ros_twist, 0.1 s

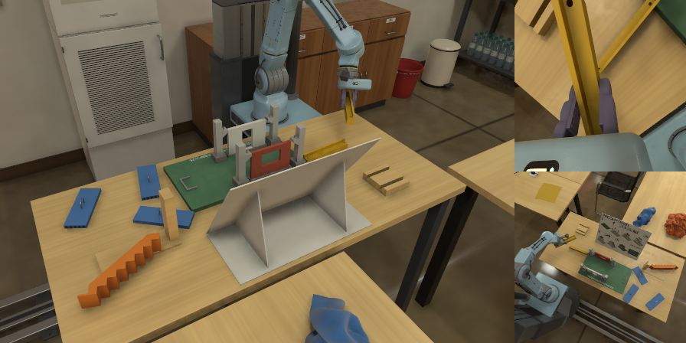R 481 22 161, 40 -29 -87, -59 -81 0, 22. Base. Camera 1393 -872 809, -68 42 -60, 51 86 2

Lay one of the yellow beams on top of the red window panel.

twist: {linear: {x: 0.023, y: -0.227, z: 0.054}, angular: {x: 0.06, y: -0.02, z: -0.72}}
gripper: {position: 0.012}
cmd_vel: {linear: {x: 0.000, y: 0.000}, angular: {z: 0.00}}
